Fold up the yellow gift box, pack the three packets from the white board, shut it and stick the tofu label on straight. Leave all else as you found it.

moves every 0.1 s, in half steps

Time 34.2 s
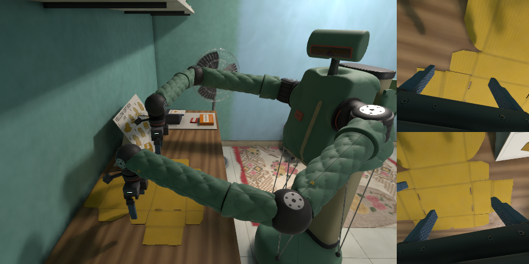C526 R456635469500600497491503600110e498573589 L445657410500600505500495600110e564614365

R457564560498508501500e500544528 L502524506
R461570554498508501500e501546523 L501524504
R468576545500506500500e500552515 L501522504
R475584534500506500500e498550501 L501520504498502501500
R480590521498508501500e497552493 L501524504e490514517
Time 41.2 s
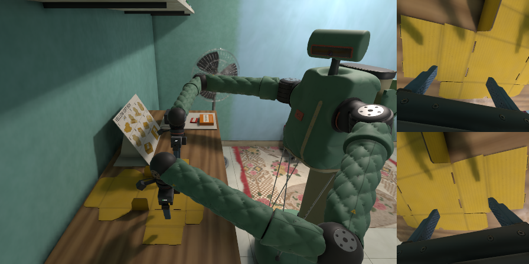C526 R477657482499597475500525597109e505590619 L477657412499597524500476597109e588626346

R598548497523500497500e485506463 L597546500480502497500e548514470
R589554497522500500500e482508455 L590552503480500499500
R565548496522500500500e481512447 L564550505480500499500e519516493
R539538495521500498500e481512447 L539540506480500499500e501508504
R520528496513500499500e487512462 L520528507487500499500
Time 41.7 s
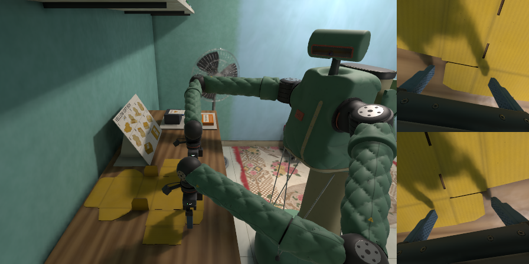C526 R495670480500600494501506600110e501591609 L494670412500600506501494600110e599628339

R513522499e493512477 L513522506
R507510501502500499500e496512484
hold
L503500503500500500500
hold
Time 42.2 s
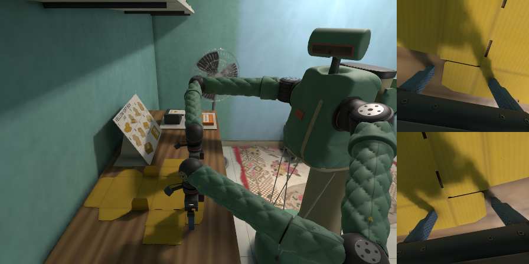C526 R496672480500600496501504600110e501592606 L495672413500600503501497600110e599628339

R502500499 L501500504
R504500494 L503502514
R505502485 L504504526
R504502479 L502504527
R503500480 L501504519
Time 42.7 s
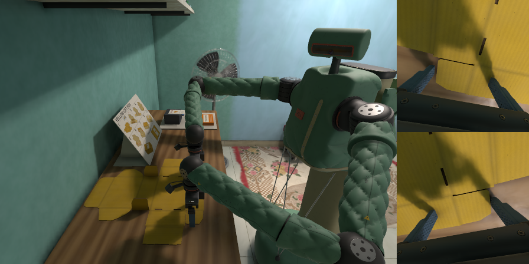C526 R496672478500600497500503600110e500592603 L495672416500600503501497600110e597628341

R501492487 L500506511502500499500
R501482491 L501506508497500499500
R501472493 L501508508
R501468491
R500466485
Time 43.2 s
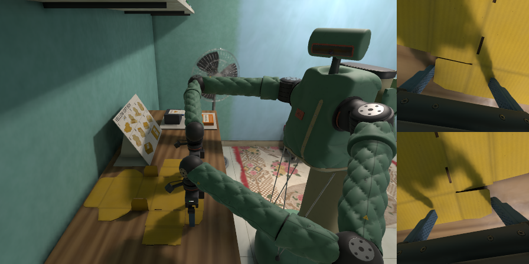C526 R496667476500600497501503600110e499590602 L495672416500600502501498600110e597628341

R500464478
R501464470e493486473 Le489510511
R500466461494500500485
R500474457490500502500
R501488459481500501460
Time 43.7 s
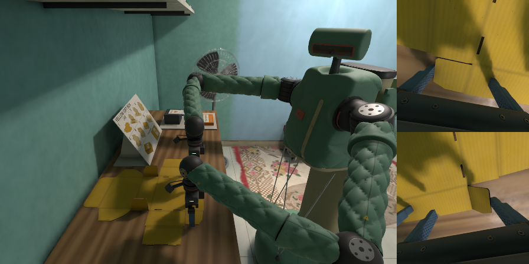C526 R496657469500600496501504600099e498585596 L495672416500600502501498600110e597629341

R502498461468498502500
R500518468457498500462
R497516477455500501500
R500512483457500500495
R502518484460500501500e519560546
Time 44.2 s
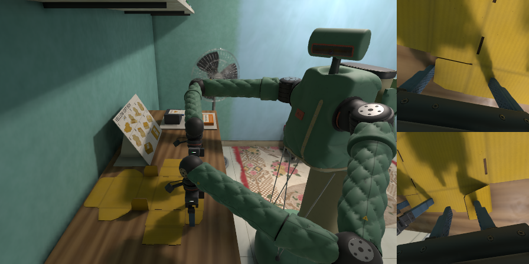C526 R496661461500593463501537593045e500596605 L495672416500600502501498600110e597629341

R502526484461500500500e519558542
R501530487477500501500e510546515
R502534488e502536495 L502506506
R501520493e498518490 L502504510502500499500
R501508497498500501500 L503502512504500500500
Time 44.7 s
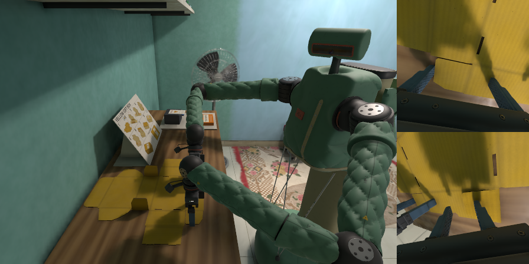C526 R496667458499587451500549587045e503605610 L495672417500600503500497600110e597629341

L501494514
L501484514
L501474514
L500468517
L500466522
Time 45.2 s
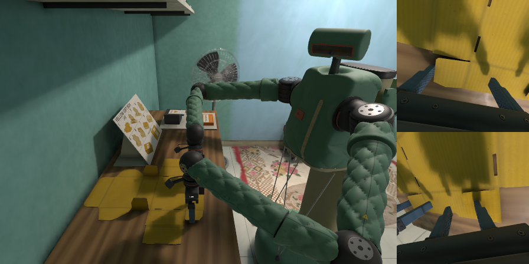C526 R496667458499587451500549587045e503605611 L495667418500600502500498600110e596627341

L500462528
L501462536
L503468544506502500485e473494517
L502478549511502500500
L502488549519502499460
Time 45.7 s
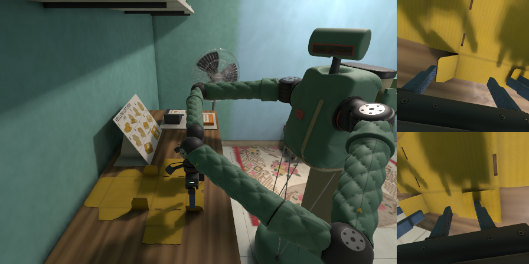C526 R496667459499587451500549587045e503605610 L495656425500600503500497600093e591623343

L501502545532502500500
L502522538542502498469
L501536525547502499500
L501520519546500501495
L504518520541500501500
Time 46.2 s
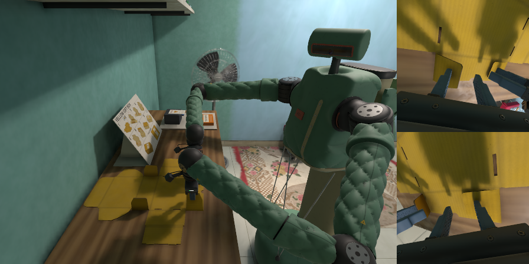C526 R496667458499587451500549587045e503605611 L495661433501593537501463593045e596634343

L504522520537500500500
L502530516522500500500
R502502499 L502528510509500501500
R501478508 L502492499
R502452521 L501454482
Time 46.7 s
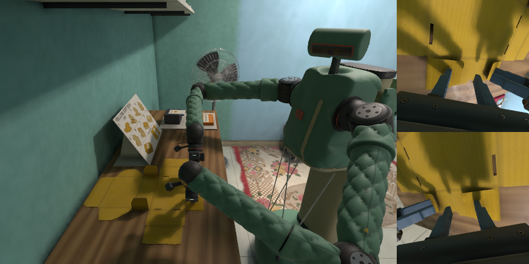C526 R496664459499587451500549587045e503604611 L495664435501586550501450586045e601641344

R502438538 L501438465
R506442552500500500505e515474543 L503442454498500501505e500466485
R504454565506500500500e516470541 L502454441491500499500
R501466573514500499522e516472539 L499466427485500500521
R493482580519500499500e517480536 L490482420483500500500
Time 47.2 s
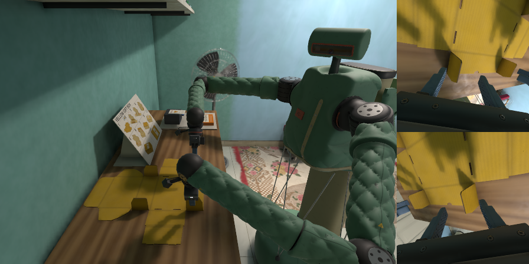C526 R496652476499590456501544590067e508596624 L495652419500590543501457590066e604631338

R482492589519500499517e521484541 L478492412483500500517
R464504588517500500500e521484541 L464502415481500501500
R450516580519500499517 L451514427480500499517
R439524568519500499500 L436524437480500499500
R431534553520500501510 L428534449481500501509
